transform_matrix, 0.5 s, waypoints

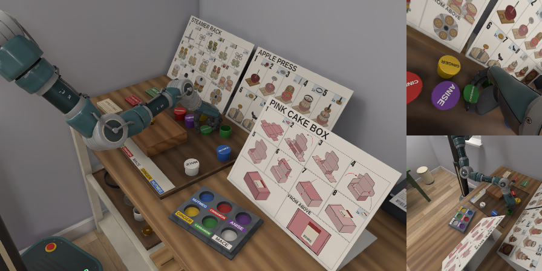R 590 -416 23, 0 -1 -100, 82 -57 1, 42, tips 15 14 124, 24 71 125, 6 71 125, -9 40 63, -21 39 57. Base. Camera -353 -976 812, 68 42 -60, 53 -85 1
matrix: 0.571 0.821 0.000 0.590 0.821 -0.571 -0.010 -0.416 -0.008 0.006 -1.000 0.023; gripper: 0.042; thumb: 0.015 0.014 0.124; index: 0.024 0.071 0.125; middle: 0.006 0.071 0.125; ring: -0.009 0.040 0.063; little: -0.021 0.039 0.057
base: 0.000 0.000 0.000

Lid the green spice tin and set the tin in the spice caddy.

matrix: 0.571 0.821 -0.002 0.595 0.821 -0.571 -0.014 -0.436 -0.013 0.007 -1.000 0.101; gripper: 0.028; thumb: 0.017 0.037 0.120; index: 0.023 0.060 0.123; middle: 0.006 0.061 0.121; ring: -0.010 0.040 0.058; little: -0.021 0.039 0.053
